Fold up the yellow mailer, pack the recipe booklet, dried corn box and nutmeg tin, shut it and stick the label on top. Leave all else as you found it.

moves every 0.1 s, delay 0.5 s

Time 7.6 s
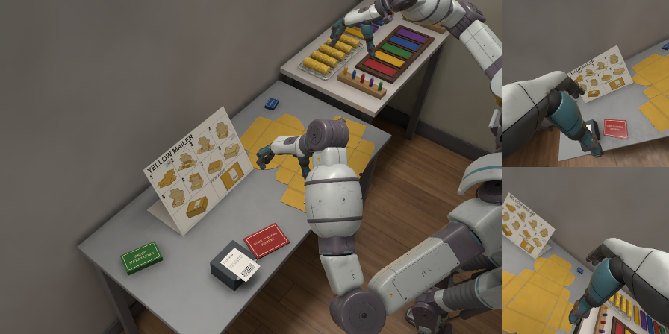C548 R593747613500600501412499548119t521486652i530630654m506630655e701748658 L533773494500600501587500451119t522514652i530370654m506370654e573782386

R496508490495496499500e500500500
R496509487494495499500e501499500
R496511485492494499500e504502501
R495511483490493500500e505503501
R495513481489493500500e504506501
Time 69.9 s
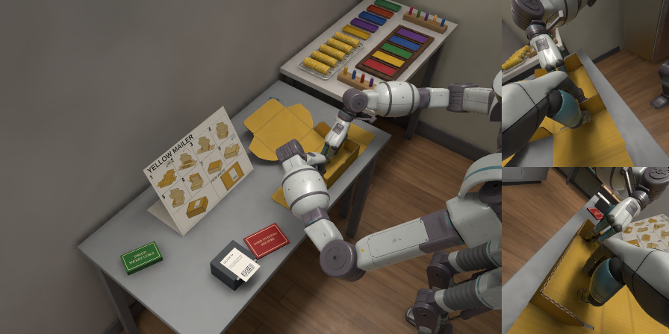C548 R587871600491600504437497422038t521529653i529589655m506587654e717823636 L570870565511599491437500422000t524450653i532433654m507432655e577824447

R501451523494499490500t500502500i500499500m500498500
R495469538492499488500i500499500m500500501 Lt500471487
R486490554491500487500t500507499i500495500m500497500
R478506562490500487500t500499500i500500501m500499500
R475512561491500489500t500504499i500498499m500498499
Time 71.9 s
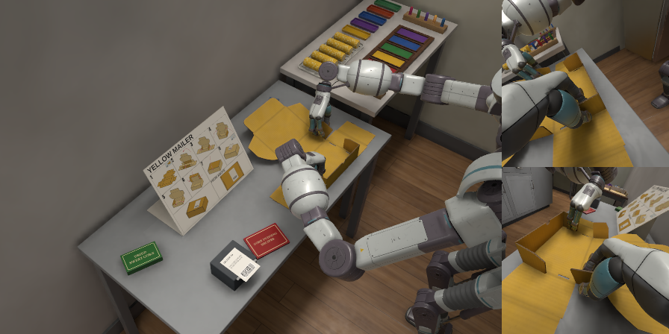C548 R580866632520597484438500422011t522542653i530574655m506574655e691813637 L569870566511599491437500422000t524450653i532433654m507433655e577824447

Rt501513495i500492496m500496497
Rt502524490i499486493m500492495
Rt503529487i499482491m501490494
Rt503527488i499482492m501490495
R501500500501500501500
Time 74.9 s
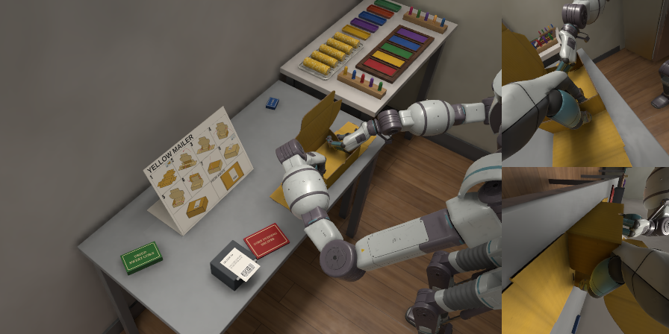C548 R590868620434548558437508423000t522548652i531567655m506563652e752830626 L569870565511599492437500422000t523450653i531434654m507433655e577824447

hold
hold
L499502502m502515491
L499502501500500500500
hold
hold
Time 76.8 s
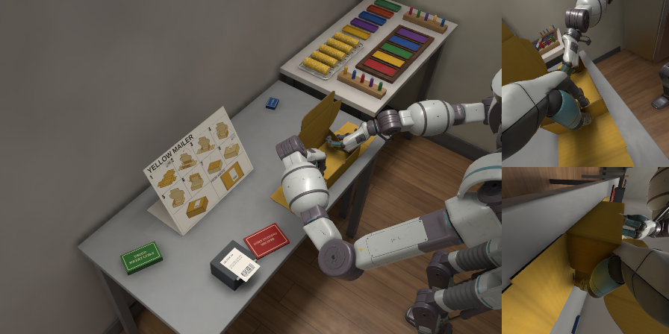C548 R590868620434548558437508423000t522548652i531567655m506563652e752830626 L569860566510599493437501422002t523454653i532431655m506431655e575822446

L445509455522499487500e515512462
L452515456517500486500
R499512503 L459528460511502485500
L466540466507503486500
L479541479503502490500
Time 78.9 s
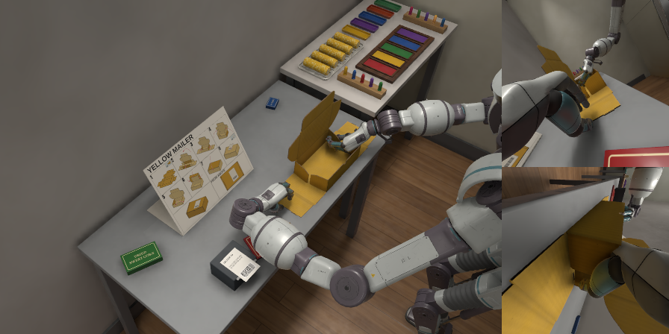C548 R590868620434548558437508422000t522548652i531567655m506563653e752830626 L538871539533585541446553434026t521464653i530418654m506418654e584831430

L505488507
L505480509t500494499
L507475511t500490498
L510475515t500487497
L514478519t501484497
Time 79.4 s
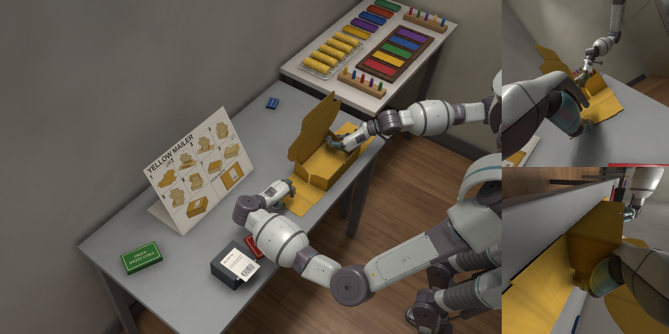C548 R590868620434548558437509422000t522548652i531567655m506563653e752829626 L540870542533585540446552434031t522469654i530418654m506418654e584830430

L518483524t501482497e499501507
L522489528t501485498i500501500m500501500e500503509
L525498531t501488499i500503500m500503500
L524506531t501499500i500502500m500501500
L517514522t501501500i500503499m500501499
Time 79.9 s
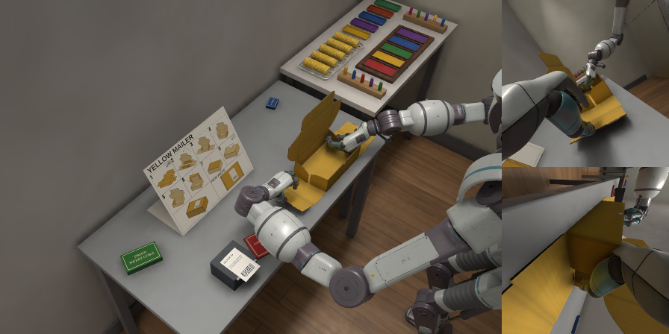C548 R590868620434548558437509422000t522548652i531567655m506563653e752829626 L543860545533586540446552434038t521477655i530418654m506418654e583829429

L510521513500500500500t501500500i500504499m500502499
L501522502496500503500t501498499
L494515496491500507500t500498500i500502500m500502500
L492510493488500511500
L492508493486500513500
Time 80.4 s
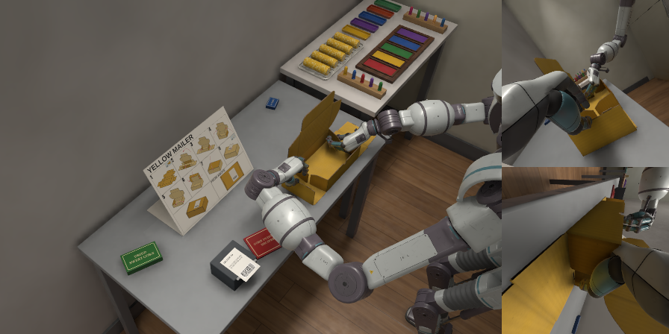C548 R590868620435548558437509423000t522548652i531567655m506563653e752830626 L553854558533585540446552434020t521460652i530420654m506420654e583831434

L494509494485500516500i500501500m500501500
L497509495485499518500t500499500
L499508496487499516500m500501500e489485493
L499505497491499512500t501497500i500502500m500501500
L497503496497500505500t501496499m500502500
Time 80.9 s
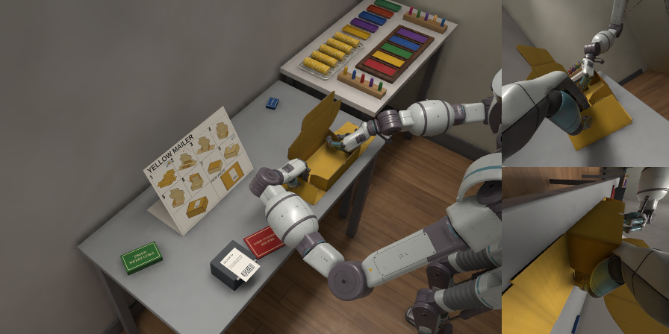C548 R590868620435548558437509423000t522548652i531567655m506563653e752830626 L553861557525592531442540429016t522459652i530424654m506422654e582829433

L497501496503500499500t501495499i500503499m500502500
L497501497506500495500t501494499i500503499m500503500
L498501498506500495500t500494499i500503499
Lt500494498i500503499m500502499
Lt500494498i500504499m500503499
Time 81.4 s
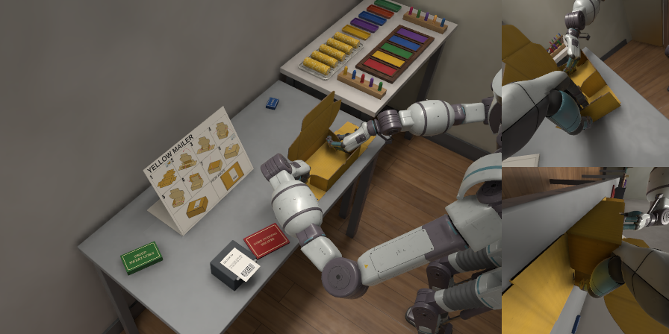C548 R590868620435548558437509423000t522548652i531567655m506563653e752830626 L550865553498600508436505423014t522459652i530425654m506424654e576822430

Lt501494498i500504499
Lt501495499
L499501501t501494499i500503500m500502500
Lt501493498i500504499
Lt501492497i500506498m500503499
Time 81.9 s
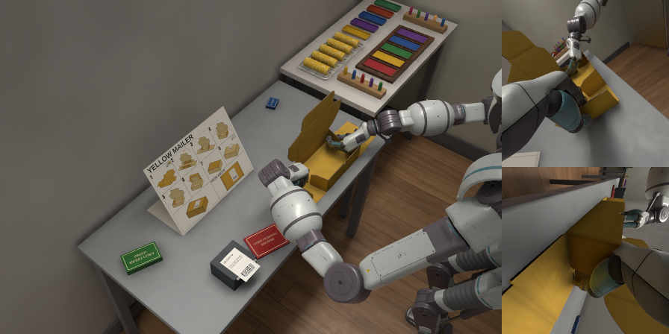C548 R590868620434548558437509422000t522548652i531567655m506563653e752830626 L550865551503599515437514424004t522453651i530429652m506427653e578824427

L500501501t501490497i500507498m500503499
L500500501i500508497m500503499
Lt501489496
L499500502t502487495i499509497m500504499
Lt502486495i499510497
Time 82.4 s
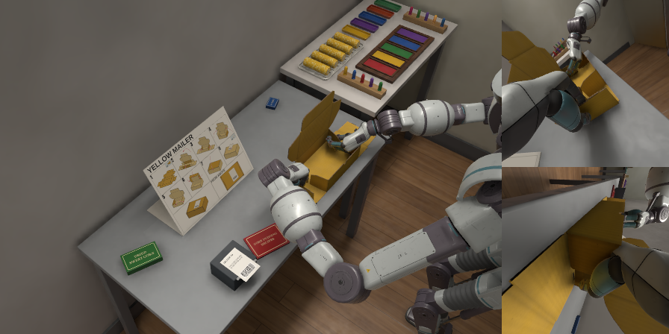C548 R590868620434548558437509422000t522548652i531567655m506563653e752830626 L550865551503599515437514424000t522450651i530431653m506430653e578824427

Lt502485495
L499501501t502484494i500512496m500505498
Lt502482493i500513495
L499499502t502481493m501506498
L500495503498500501500t502480492i499514494
L502490505496500503500
L504486507495500504500t502478491i499516493m500507497
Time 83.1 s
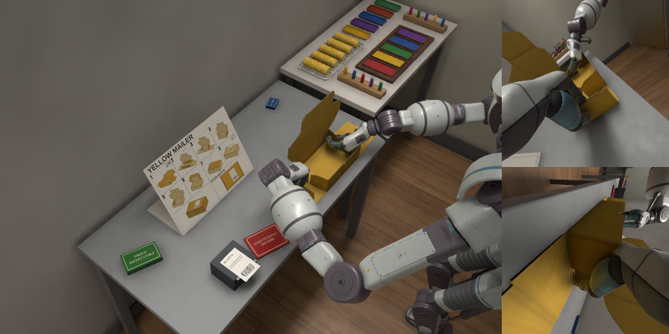C548 R590868620434548558437508422000t522548652i531567655m506563653e752830626 L550864551503599515437514424000t522450651i529432653m506431653e578823427

L506484509493500505500
R499512502 L508481513491500507500t503476490i500517493m500508497
L511480516490500508500
L514482520489500509500
L517485522487500511500
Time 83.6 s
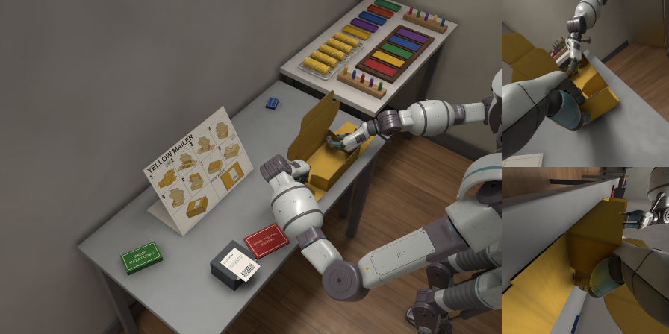C548 R590868620434548558437508422000t522548652i531567655m506563653e752830626 L551861553500599511437508423000t522450651i529432653m506432653e576821429

L519489526485500512500
L522493528484500513500
L525498532483500514500
L524500530484500513500t502485495i501511496m500505498
L517501522489500509500t500497499i500502499m500501499
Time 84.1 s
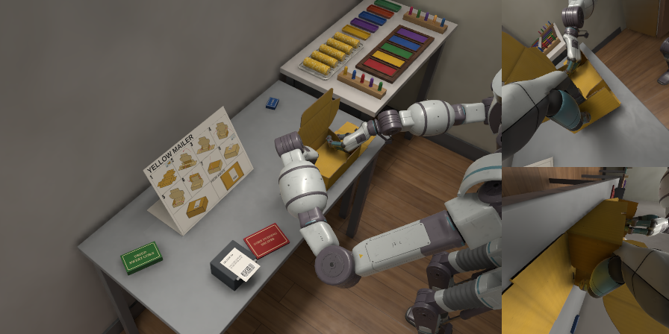C548 R590868620434547558437508422000t522548652i531567655m506563652e753830626 L555852558487599496437488423000t521450651i528432653m506432654e571816436

L508501511494500505500t500501500i499500500m500500499
L501500503499500501500i499499500m500500499
L497497498502500498500t500501500m500499500
L495494496505500496500i500499500e497498486
L493491494507500494500t500501499i500498499m500498500
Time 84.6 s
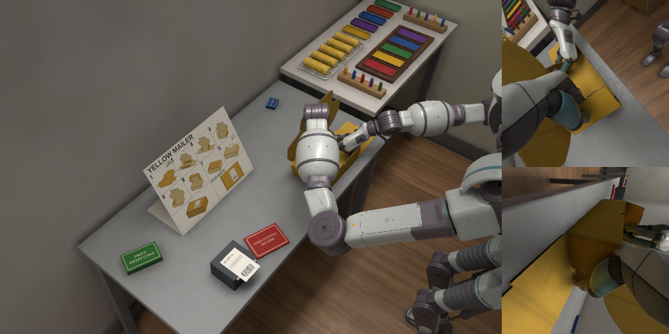C548 R590868620434548559437509423000t522548652i531566655m506563652e752830625 L566849571464588468444453432000t521450652i528432654m506431655e567808464

L491488491509500492500t501506500i501494500m500493500
L487487487512500487500t501513501i501490501m500490500
L480486482517500481500t501519501i502487501m500488500
L474487477522500475500t500518501i501487501m500488501
L469490473525499472500t500513500i501487500m500488500
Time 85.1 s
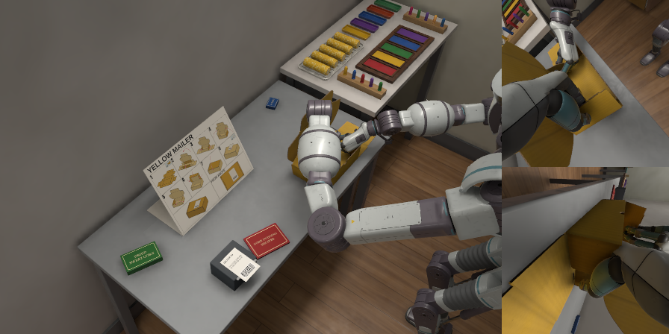C548 R590868620434548559437509423000t522548652i531566655m506563652e752830625 L566847571466589471443456431002t521453652i527430654m506430654e567807463

L467495471526499472500t500509500i501488500m500488500
L466504469526500475500
L468511470524500478500
L471514473520500482500
L478512480515500487500
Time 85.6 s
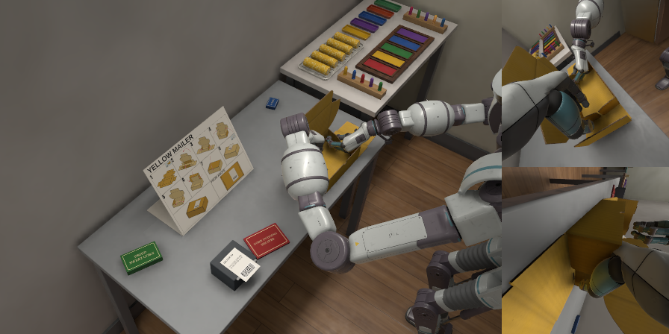C548 R590868620434548559437509423000t522548652i531566655m506563652e752830625 L557839562500600503436503424041t522474653i529413655m506413655e570814441

L488508491508500493500
hold
L500501502
hold
hold
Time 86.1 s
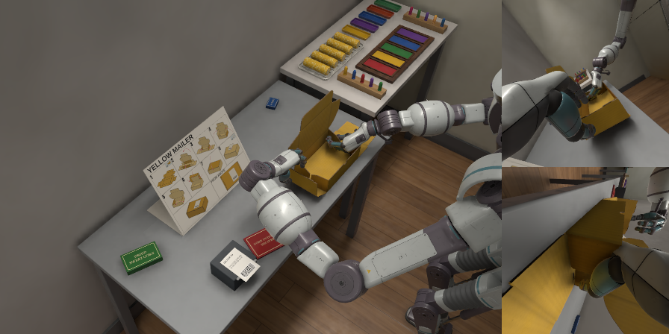C548 R590868620434548559437509423000t522548652i531566655m506563652e752830625 L544841549533585541446552435054t522479653i530405655m506405654e579826430

hold
hold
L500501501
hold
hold
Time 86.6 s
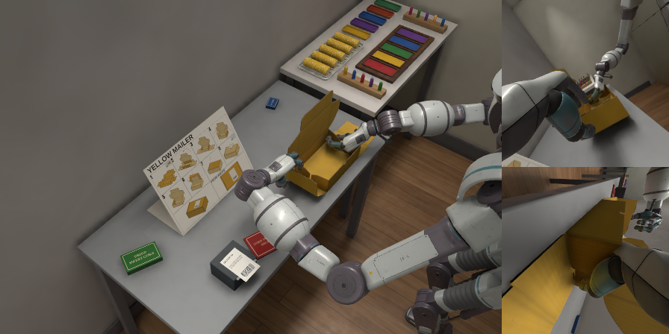C548 R590868620434548559437509423000t522548652i531566655m506563652e752830625 L544842548535584542447555436054t522479653i530405655m506405654e580826430

hold
L493510489501499499500
L487520479501497498500
L485537479502497498500
L487544490e507508501
L496535506503499500500e506508507
L504513521505497501500
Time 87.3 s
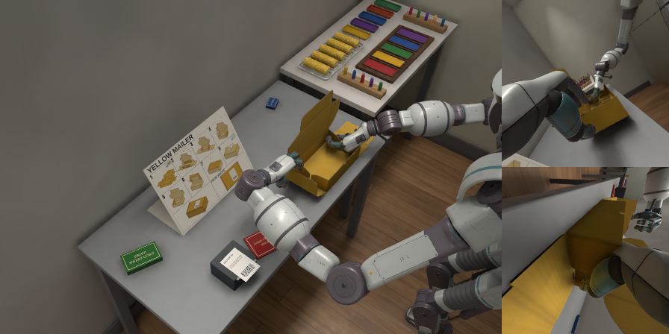C548 R590868620434548559437509423000t522548652i531566655m506563652e752830625 L543842547535583543447555436054t522479653i530405655m506405654e580827429

L516501534507495502500
L523498541509493503500
L524499543512492503500
L521499541513492502500e524525509
L521501540511491503500e523523508
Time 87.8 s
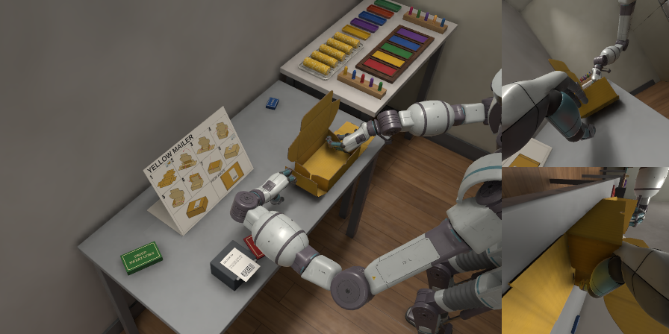C548 R590868620434548559437509423000t522548652i531566655m506563652e752830625 L539857545534580549451560437054t522479653i530405655m506405654e585831429

L522501539508490507500i500501500m500501500e522519505
L521501534501490515500
L519503527494490523500t500498500m500502500
L514508518491490527500m500501500
L510511511492490527500t500494500i500503500m500501500
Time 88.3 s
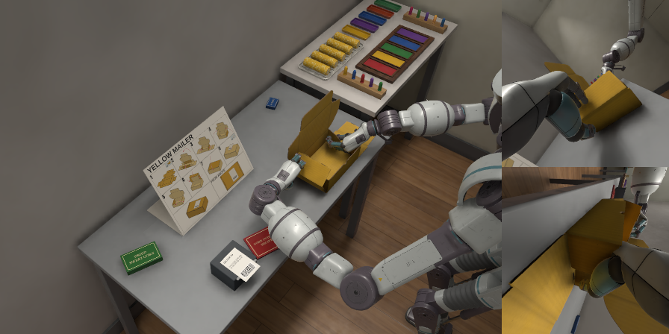C548 R590868620434548559437509423000t522548652i531566655m506563652e752830626 L550856565523571567456569443054t522479653i530405654m506405654e595842434

L505511506495492522500
L503509503497495516500t500495500i500504500m500501500
L501509502497497512500t500496500i500504500m500502500
L501509502497498512500i500504500
L501510502496498513500t501496500i500504500m500503500
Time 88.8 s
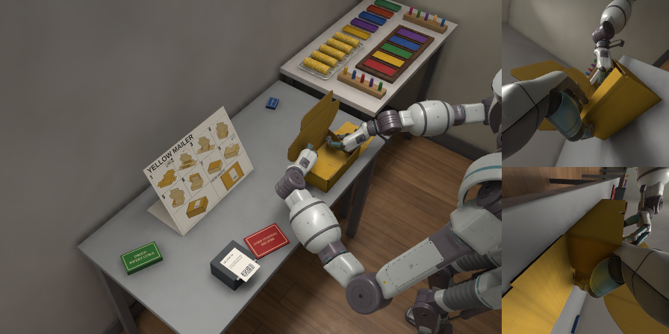C548 R590868620434548559437509423000t522548652i531566655m506563652e752830625 L557858577484577562445545430051t522477653i530406654m506406654e598844429

L500510501496498514500
L499509500496498513500t501496500i500503500m500503500
L499508499496498511500t500496500i500504500m500503500
L498507499497499510500t500496499i500504499
L498508499499500509500t500496499i500504499m500503499
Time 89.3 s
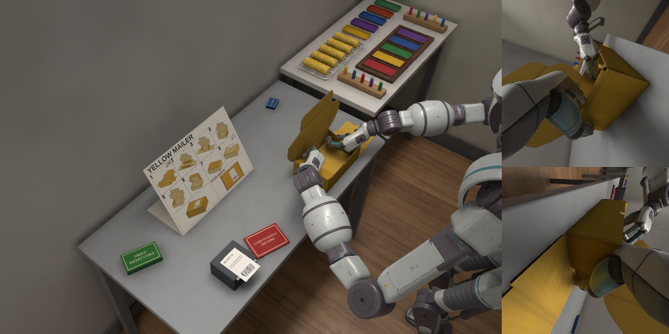C548 R590868620434548559437509423000t522548652i531566655m506563652e752830625 L557862578461573556440527424043t521473653i530410655m506409654e599844426

L499512499503499510500i500505499
L500513500505499509500t500497500m500502500
L500510500t500497500i500504500m500502500
Lt500496499i500505499m500502500
Lt500495499i500506499m500503500
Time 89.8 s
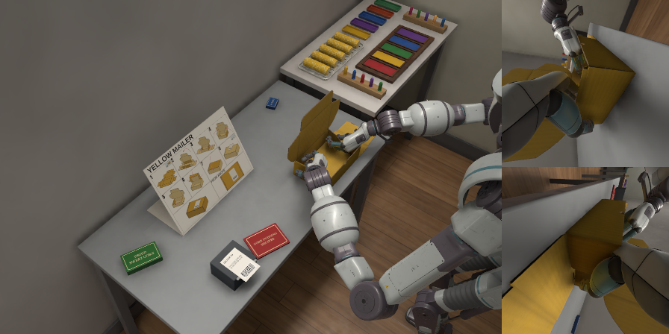C548 R590868620434548559437509423000t522548652i531566655m506563652e752830625 L557864577446566552438511422034t522467652i530413654m506413654e601845425

R499501501500500500500 L499501501t500494499i500507499m500503500
L499501501i500507499
R498502501 Lt501493499i500508499m500503500
Lt501490498i500508498m500503499
Lt501489497i500509498m500503499
